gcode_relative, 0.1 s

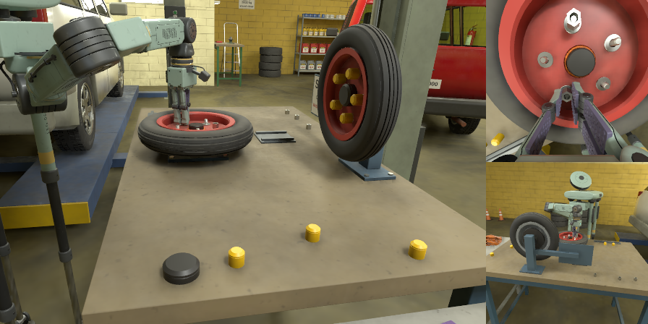R 572 150 97, 0 0 -100, -22 -98 0, 16. Base. Camera 885 -872 357, -12 93 -35, 99 14 3

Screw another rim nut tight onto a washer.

G91 G1 X0.0 Y0.0 Z0.0 A0.0 B0.0 C-11.7 S0.3
